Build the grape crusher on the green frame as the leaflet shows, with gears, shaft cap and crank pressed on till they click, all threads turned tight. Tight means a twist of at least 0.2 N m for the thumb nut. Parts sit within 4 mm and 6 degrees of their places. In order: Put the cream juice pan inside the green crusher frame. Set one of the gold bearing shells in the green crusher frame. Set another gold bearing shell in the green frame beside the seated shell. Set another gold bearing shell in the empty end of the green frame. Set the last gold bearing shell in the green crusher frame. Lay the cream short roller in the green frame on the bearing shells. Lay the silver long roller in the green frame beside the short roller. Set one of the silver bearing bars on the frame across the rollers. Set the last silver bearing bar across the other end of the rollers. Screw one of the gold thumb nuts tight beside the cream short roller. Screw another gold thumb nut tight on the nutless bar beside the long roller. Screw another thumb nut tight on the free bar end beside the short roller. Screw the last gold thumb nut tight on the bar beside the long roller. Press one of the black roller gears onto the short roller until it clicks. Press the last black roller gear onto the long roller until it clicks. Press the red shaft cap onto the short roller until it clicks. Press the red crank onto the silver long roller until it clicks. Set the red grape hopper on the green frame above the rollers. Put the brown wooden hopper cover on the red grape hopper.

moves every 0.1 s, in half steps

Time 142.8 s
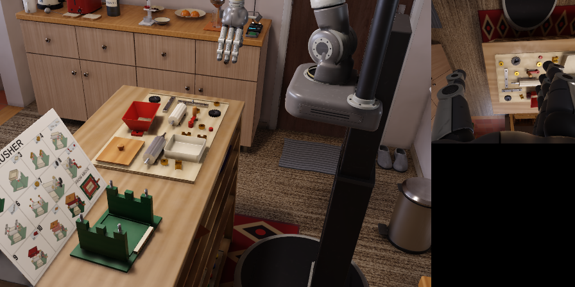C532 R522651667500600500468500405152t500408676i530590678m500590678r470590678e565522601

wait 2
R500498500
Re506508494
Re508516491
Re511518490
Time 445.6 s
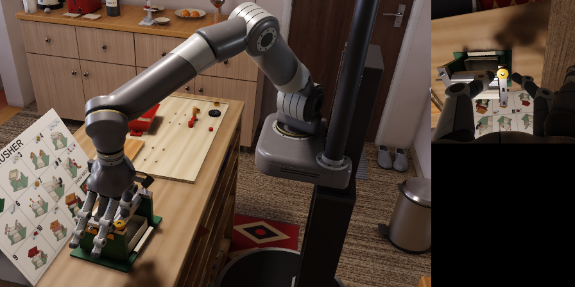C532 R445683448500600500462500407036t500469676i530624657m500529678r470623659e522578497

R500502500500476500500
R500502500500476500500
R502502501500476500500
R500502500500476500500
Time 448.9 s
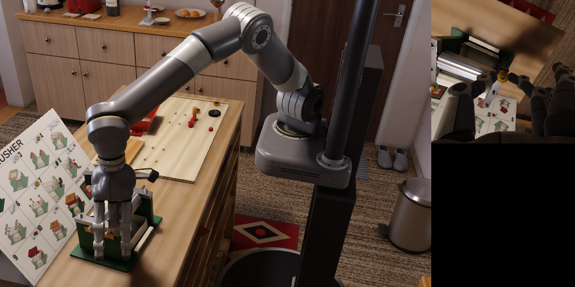C532 R445686447500600500503500400019t500476675i530604671m500519677r470608670e520578499

R501502498500534500500i500491504
R501502498500532500500
R501502498500526500500
R501500498500516500500
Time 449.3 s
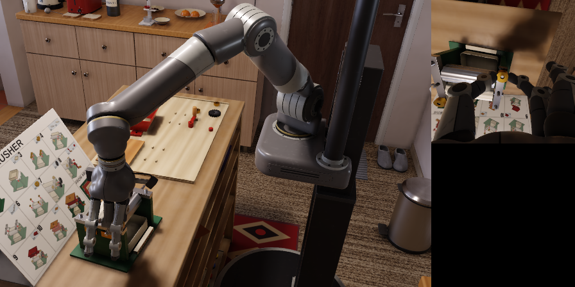C532 R445686447499600500479500402018t500476675i530595676m500518677r470603673e521579498

R500500500500508500500
hold
hold
R500500500500510500500
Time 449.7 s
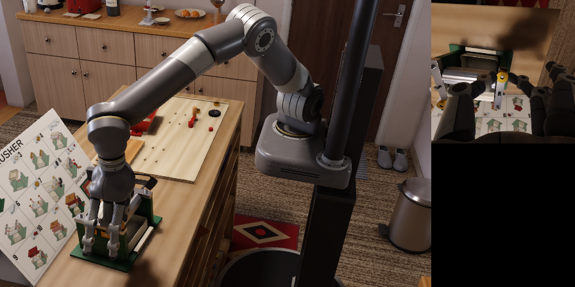C532 R445686447499600500476500403018t500476675i530595676m500518677r470603673e521579498

R500500500500520500500
R500502500500522500500
R500500500500522500500
R500500500500514500500
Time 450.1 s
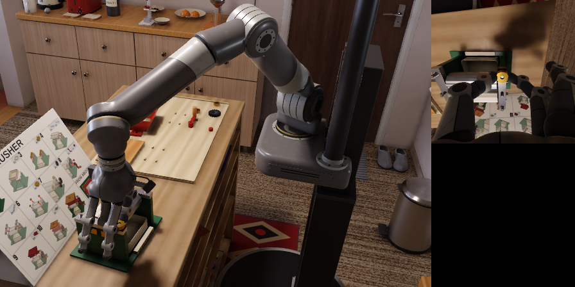C532 R445686447499600500462500407018t500476675i530595676m500518677r470603673e522579497

hold
hold
R500500500500512500500
R500500500500522500500
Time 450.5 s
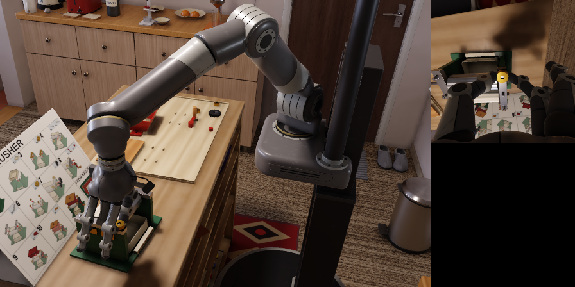C532 R445686447499600500458500409018t500476675i530595676m500518677r470603673e522579497

R501502498501524498500
R501500498501522498500
R500500500500514500500
hold
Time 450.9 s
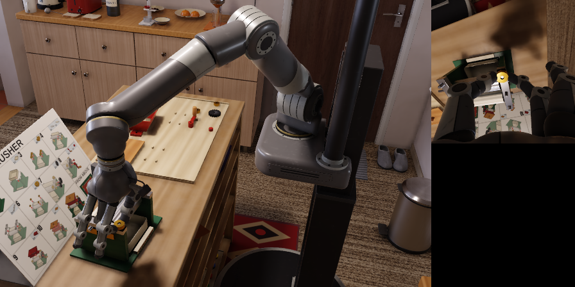C532 R445686447500600500446500416019t500476675i530595676m500518677r470603673e522579496

hold
Rt500513496m500481493
Rt500501500m500499500
Rt500499500m500501500
Rt500498500m500502500
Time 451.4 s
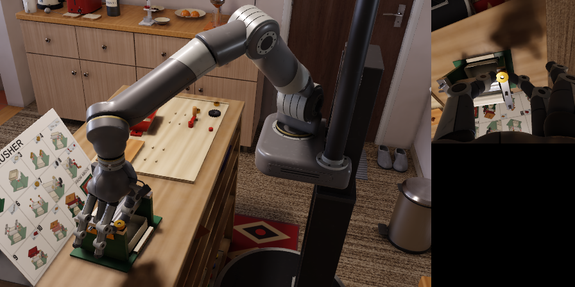C532 R445686447500600500446500416023t500474675i530595676m500520678r470603673e522579496

Rt500497499m500503499
R500502500500502500500t500497500i500502499m500504500r500501499
R500500500t500497500
Rt500498500i500503499m500503500r500503498
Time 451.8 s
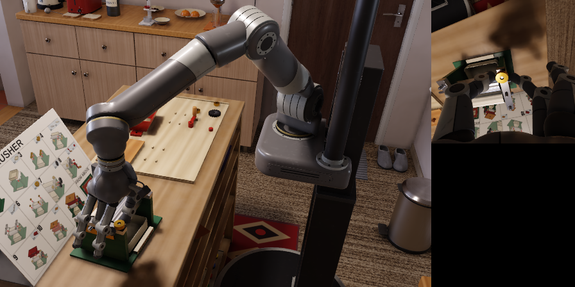C532 R445686447500600500445500417030t500471675i530596675m500524677r470603673e522580496

Rt500499500i500515492m500503500r500512492
R500498500i500520489m500503500r500516489
R500494500t500500501i500519488m500503501r500515489
R500490500i500514490r500510492
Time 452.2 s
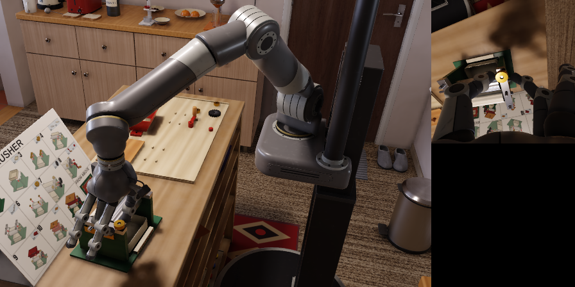C532 R445686447500600500445500417033t500470675i530615665m500527678r470618663e522579496

R502486501i500508493r500506495
R502482501i500505495r500504497
R500484500t500499500i500503497
Rr500501499
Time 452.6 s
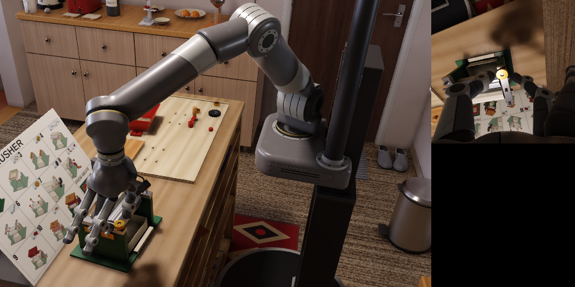C532 R445682447500600500445500417034t500470676i530623658m500528678r470624657e523578496

hold
hold
R501472503e509492501
R503448511e517480510
R512450547500504500500e524464530
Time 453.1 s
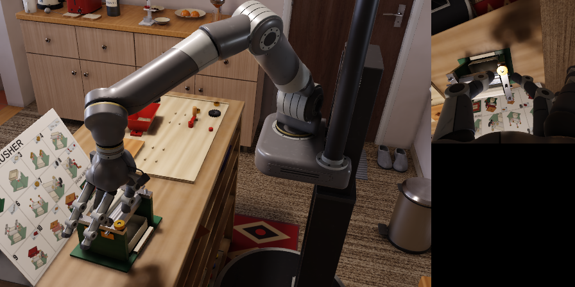C532 R445677448500600500445500417035t500469676i530625657m500528678r470624657e525576497

R520468584500508500500e531452546
R522480601500508500500
R522488604501510498500
R522494604501510498500
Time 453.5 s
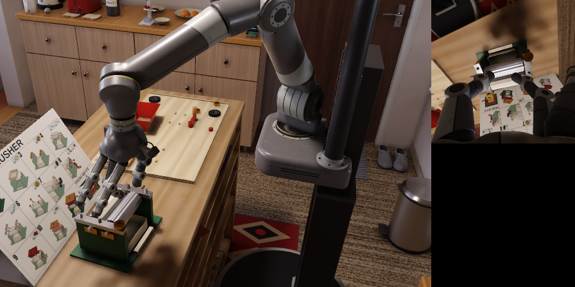C532 R449672469499600500439499421035t500469676i530625657m500528678r470625657e532566509

R524498605501510498500
R524498605501512498500
R522498604503514499500
R522500604502512501500
